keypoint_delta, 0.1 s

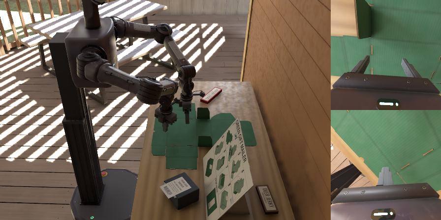R -24 1077 1402, -4 100 9, 80 9 -59, 0. L 102 1096 1541, 4 100 -1, -6 0 -100, 90. Base. Camera 1950, -1 56 83, 100 2 0

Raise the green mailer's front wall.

R474504512500502492503501497 L500500500
